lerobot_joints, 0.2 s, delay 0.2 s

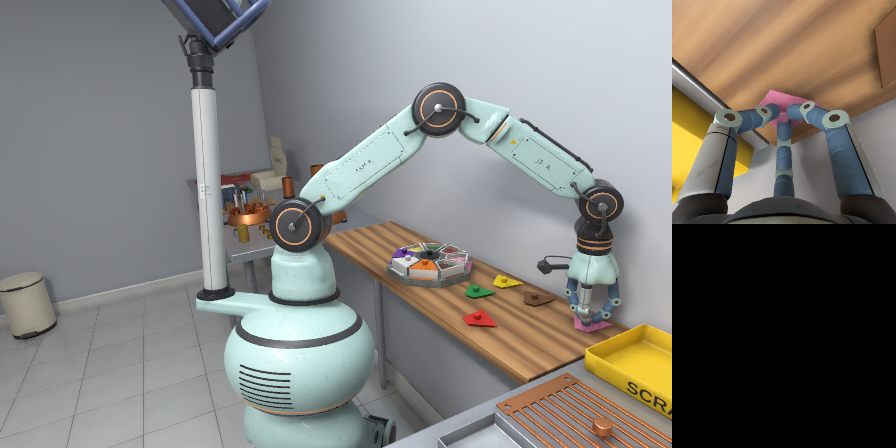R joints 82 47 81 13 51 -70, 49 -593 24, 0 -1 -100, 94 -35 1, 10, tips 0 -14 145, 11 6 144, -11 7 144. Torso joints 217. Camera -854 -420 512, 88 36 -29, 36 -93 -9
{"j1.pos": 82.5, "j2.pos": 46.6, "j3.pos": 80.9, "j4.pos": 12.8, "j5.pos": 51.1, "j6.pos": -70.0, "grip.pos": 7, "thumb_x.pos": 0.0, "thumb_y.pos": -13.9, "thumb_z.pos": 144.9, "index_x.pos": 10.5, "index_y.pos": 6.0, "index_z.pos": 144.1, "middle_x.pos": -11.1, "middle_y.pos": 6.6, "middle_z.pos": 144.2, "t1.pos": 217.1}

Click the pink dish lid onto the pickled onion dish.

{"j1.pos": 79.2, "j2.pos": 38.4, "j3.pos": 89.5, "j4.pos": 13.3, "j5.pos": 50.2, "j6.pos": -58.1, "grip.pos": 0, "thumb_x.pos": 0.0, "thumb_y.pos": -4.2, "thumb_z.pos": 140.0, "index_x.pos": -1.3, "index_y.pos": -0.8, "index_z.pos": 136.8, "middle_x.pos": 0.1, "middle_y.pos": 0.0, "middle_z.pos": 137.5, "t1.pos": 217.1}
